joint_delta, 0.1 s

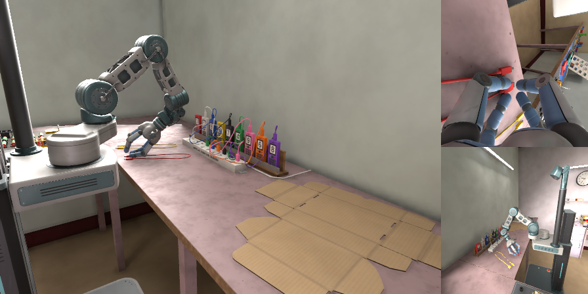R joints -51 46 46 117 -40 58 -82, 302 280 27, -71 28 -65, -17 83 54, 21, tips 0 -23 157, 17 0 155, 0 18 156, -22 0 156. Torso joints 573. Base. Camera -42 -921 416, 54 79 -30, 83 -56 1

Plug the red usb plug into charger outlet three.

R502504480513497509501499t500501500i500500500m500500500r502500499 B500500500
